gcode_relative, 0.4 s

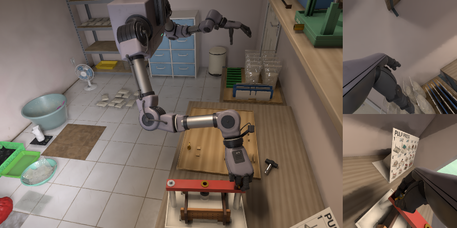R 499 -570 186, 1 0 -100, 41 -91 0, 12, tips 11 30 124, 20 46 118, 5 68 126, -11 41 63, -27 38 57. L 500 382 348, 43 0 -90, -90 0 -43, 96, tips 15 12 123, 26 -105 124, 5 -106 125, -16 -106 122, -40 -102 103. Base. Camera 417 -1086 872, -22 77 -61, 97 21 -8

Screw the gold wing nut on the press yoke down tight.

T1 G91 G1 X-0.5 Y0.7 Z15.7 A0.5 B-0.1 C13.0 S42.2
T1 M100 (thumb) 0.4 1.9 0.0
T1 M100 (index) 2.4 23.1 1.1
T1 M100 (middle) 0.0 -1.1 -0.3
T1 M100 (ring) 0.1 -1.9 1.0
M100 (base) -0.1 0.0 -0.1
